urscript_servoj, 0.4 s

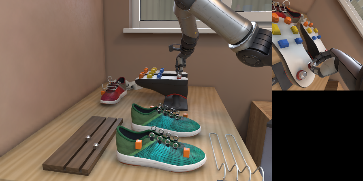R joints 132 28 -103 130 95 -32 -48, -35 -531 173, 1 1 -100, -62 -78 -2, 11, tips 12 27 104, 20 52 105, 5 50 105, -8 34 49. Torso joints 747. Base. Camera 855 112 382, -66 -70 -27, -73 68 0
servoj([2.3011, 0.4810, -1.7992, 2.2615, 1.6601, -0.5552, -0.8411])
rq_move(221)
set_thumb([0.012, 0.027, 0.104])
set_index([0.020, 0.052, 0.105])
set_middle([0.005, 0.050, 0.105])
set_ring([-0.008, 0.034, 0.049])
set_torso([0.747])
set_base([0.000, 0.000, 0.0000])

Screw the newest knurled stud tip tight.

servoj([1.8312, 0.5282, -1.6808, 2.0451, 1.0624, -0.8703, 0.5471])
rq_move(255)
set_thumb([0.014, 0.036, 0.101])
set_index([0.019, 0.045, 0.103])
set_middle([0.005, 0.045, 0.103])
set_ring([-0.008, 0.034, 0.048])
set_base([0.000, 0.000, 0.0003])
